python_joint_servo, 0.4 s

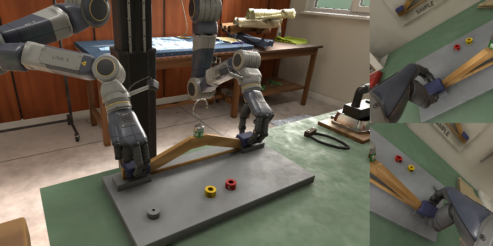R joints 68 70 -109 115 31 -62 63, 458 -220 68, 1 0 -100, 100 -1 1, 30, tips 15 23 124, 23 68 125, 6 69 125, -10 43 56, -22 42 51. L joints -12 7 10 113 8 -82 7, 461 134 66, -1 -22 -98, -100 1 0, 30, tips 14 -23 124, 23 -68 125, 6 -68 124, -10 -43 56, -22 -42 51. Torso joints 582. Base. Camera 1013 -424 455, -78 47 -42, 51 86 3
right.servo_j([1.180, 1.223, -1.897, 1.999, 0.538, -1.078, 1.101])
right.gripper.move(0.030)
right.move_thumb(0.015, 0.023, 0.124)
right.move_index(0.023, 0.068, 0.125)
right.move_middle(0.006, 0.069, 0.125)
right.move_ring(-0.010, 0.043, 0.056)
right.move_little(-0.022, 0.042, 0.051)
left.servo_j([-0.216, 0.118, 0.171, 1.966, 0.140, -1.425, 0.128])
left.gripper.move(0.030)
left.move_thumb(0.014, -0.023, 0.124)
left.move_index(0.023, -0.068, 0.125)
left.move_middle(0.006, -0.068, 0.124)
left.move_ring(-0.010, -0.043, 0.056)
left.move_little(-0.022, -0.042, 0.051)
torso.move(0.582)
base.move(0.000, 0.000, 0.000)

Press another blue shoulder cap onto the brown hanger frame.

right.servo_j([1.181, 1.218, -1.901, 1.994, 0.533, -1.074, 1.100])
right.gripper.move(0.037)
right.move_thumb(0.015, 0.019, 0.124)
right.move_index(0.023, 0.073, 0.125)
right.move_middle(0.006, 0.073, 0.125)
right.move_little(-0.021, 0.041, 0.052)
left.servo_j([-0.217, 0.111, 0.171, 1.961, 0.140, -1.414, 0.128])
left.gripper.move(0.037)
left.move_thumb(0.014, -0.019, 0.124)
left.move_index(0.023, -0.072, 0.125)
left.move_middle(0.006, -0.072, 0.125)
left.move_ring(-0.010, -0.044, 0.056)
